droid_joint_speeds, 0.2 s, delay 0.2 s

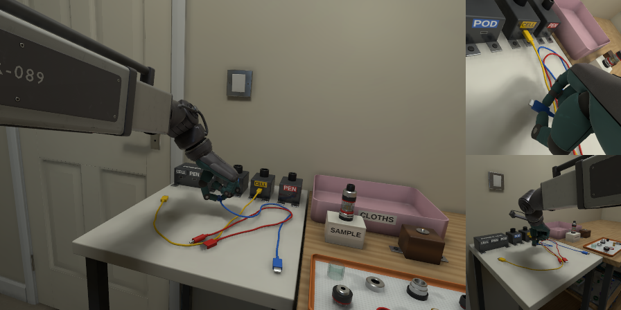R joints 6 79 99 -33 -66 73, 663 -152 32, -2 4 -100, 35 -94 -5, 0, tips 16 35 105, 19 58 103, 7 32 70, -8 29 64, -17 31 56. Torso joints 707. Base. Camera 36 -300 302, 96 18 -22, 20 -98 6

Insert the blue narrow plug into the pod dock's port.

[-0.06, 0.01, 0.140, 0.01, -0.45, 0.66, 1.00, 0.000, 0.000, 0.000, 0.000, 0.000, 0.000, 0.000, 0.000, 0.000, 0.000, 0.000, 0.000, 0.000, 0.000, 0.000, 0.000, 0.000, 0.000, 0.00]
